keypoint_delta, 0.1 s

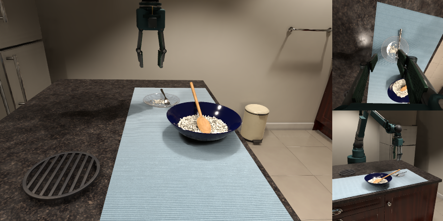R -62 201 962, 0 100 0, 98 0 22, 70. Camera 394, 1 41 91, 100 -2 0

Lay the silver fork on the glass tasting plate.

done
